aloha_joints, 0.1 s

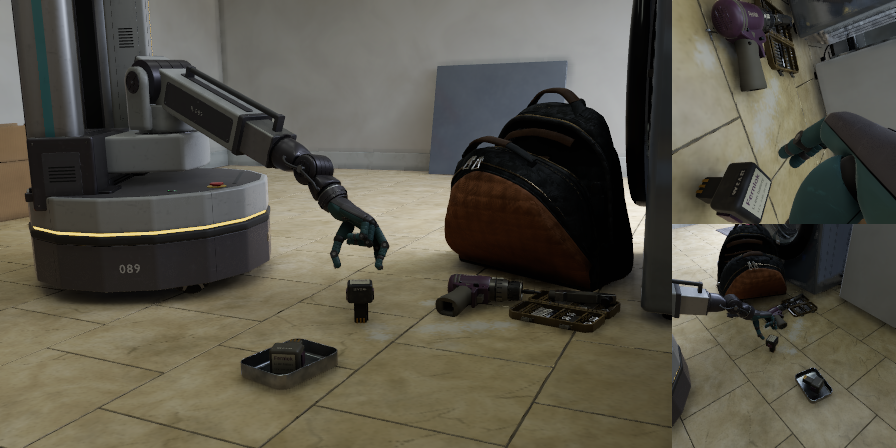R joints 44 69 75 -10 -23 -30, 507 -468 122, -13 -46 -88, 96 -28 0, 72, tips 15 4 122, 24 91 123, 7 91 123, -9 32 78, -18 32 70. Torso joints 6. Camera 395 -1886 478, 5 98 -19, 100 -5 -3
[0.762, 1.198, 0.075, -0.166, -0.407, -0.525, 0.77, 0.015, 0.004, 0.122, 0.024, 0.091, 0.123, 0.007, 0.091, 0.123, -0.009, 0.032, 0.078, -0.018, 0.032, 0.070, 0.006]

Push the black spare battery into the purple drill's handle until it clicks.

[0.812, 1.204, 0.075, 0.221, -0.445, -0.986, 0.78, 0.015, 0.004, 0.121, 0.024, 0.091, 0.123, 0.007, 0.091, 0.123, -0.009, 0.031, 0.077, -0.018, 0.033, 0.071, 0.006]
